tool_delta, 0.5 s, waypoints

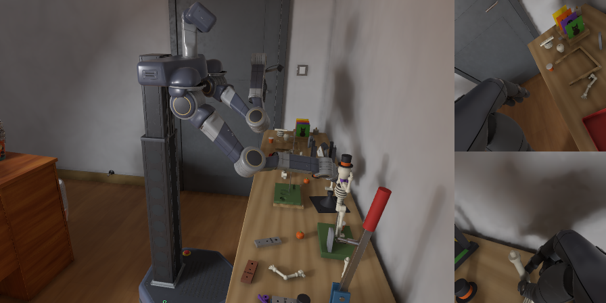R 479 584 1252, -2 64 77, 100 0 2, 3, tips 15 34 125, 16 59 126, 6 43 74, -10 41 66, -21 39 59. L 186 318 1593, 5 100 -6, -12 -6 -99, 96, tips 15 12 123, 21 -106 124, 4 -106 125, -13 -107 122, -28 -104 102. Base. Camera 648, 0 35 94, 100 -1 0

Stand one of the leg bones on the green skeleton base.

R522480471500500500497t501508497i501493497m500500495r500500495l500500497 L500500500500500500500
